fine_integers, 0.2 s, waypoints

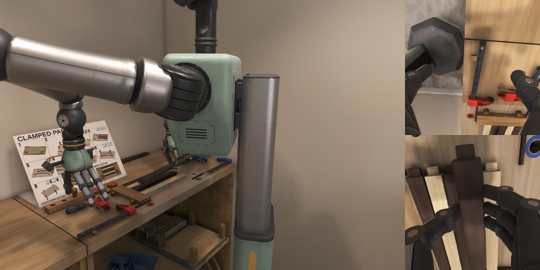R 287 -412 938, -3 -5 -100, -91 42 0, 22, tips 0 -21 144, 23 18 146, 0 19 146, -23 19 146. L 407 150 1023, 0 1 -100, 91 -41 0, 99, tips 0 59 145, 23 -102 129, 0 -58 146, -23 -102 129. Base. Camera -119 852 1413, 20 -95 -24, -98 -21 1
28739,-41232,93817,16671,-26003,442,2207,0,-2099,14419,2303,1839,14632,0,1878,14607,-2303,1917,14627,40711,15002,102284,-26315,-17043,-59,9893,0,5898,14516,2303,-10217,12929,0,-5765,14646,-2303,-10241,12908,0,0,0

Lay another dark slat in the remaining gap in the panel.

28498,-40873,93832,16686,-26002,335,746,0,367,13336,2303,353,14133,0,484,14112,-2303,618,14158,40719,14979,102284,-26317,-17044,-61,9962,0,5938,14508,2303,-10199,12902,0,-5772,14638,-2303,-10203,12916,12,-10,-1
